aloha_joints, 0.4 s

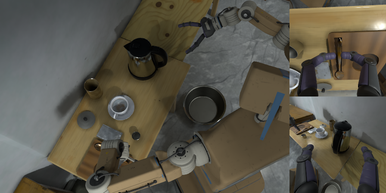R joints 71 21 -59 62 -53 18 137, 556 -18 269, 22 88 -42, 97 -24 0, 126, tips 0 -74 146, 0 74 147. L joints 78 89 -115 120 -52 -24 63, 215 488 34, 9 7 -99, -63 78 0, 10, tips 0 15 128, 0 -12 127. Torso joints 479. Base. Camera -113 408 1513, 36 -10 -93, -42 -90 -7
[1.354, 1.546, -2.009, 2.089, -0.903, -0.423, 1.105, 0.08, 0.000, 0.015, 0.128, 0.000, -0.012, 0.127, 1.247, 0.370, -1.036, 1.079, -0.918, 0.306, 2.398, 1.00, 0.000, -0.074, 0.146, 0.000, 0.074, 0.147, 0.479, 0.000, 0.000, 0.000]

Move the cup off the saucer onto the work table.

[1.390, 1.576, -1.964, 2.131, -0.994, -0.405, 1.138, 0.19, 0.000, 0.021, 0.130, 0.000, -0.019, 0.131, 1.248, 0.369, -1.037, 1.077, -0.918, 0.306, 2.398, 1.00, 0.000, -0.074, 0.146, 0.000, 0.074, 0.147, 0.479, 0.000, 0.000, 0.000]
